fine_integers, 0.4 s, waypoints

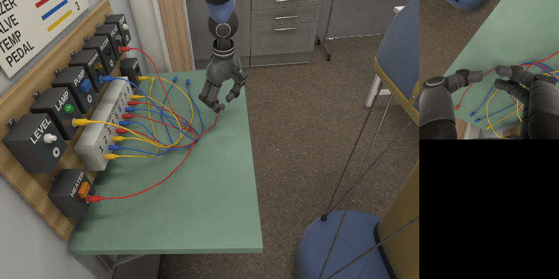R 568 -198 901, 5 -11 -99, 75 66 -3, 21, tips 0 -23 159, 15 21 160, -15 21 160. Base. Camera 533 524 1410, 10 -73 -67, -99 -5 -9
56762,-19767,90079,12573,27770,-1198,2124,0,-2274,15857,1517,2090,15991,-1517,2110,15988,0,0,0

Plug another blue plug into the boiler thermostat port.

58995,-34485,88908,16664,25625,-1165,2116,0,-2245,15861,1517,2131,16011,-1517,2142,15995,2,-1,7
